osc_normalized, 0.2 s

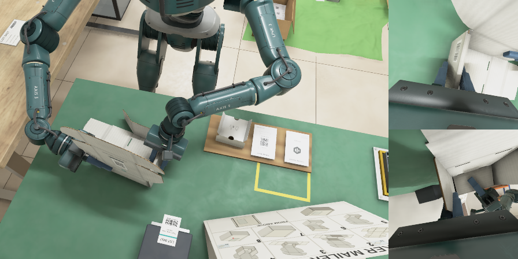R 612 -36 62, 12 93 -34, -99 15 7, 1. L 564 88 33, 40 -25 -88, -13 -97 21, 25. Base. Camera 849 246 829, -47 -9 -88, -23 97 3

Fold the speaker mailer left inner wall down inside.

[0.000, 0.000, 0.000, 0.000, 0.000, 0.000, 1.00, 0.012, 0.024, 0.010, 0.199, -0.091, 0.008, 0.66, 0.000, 0.000, 0.000]
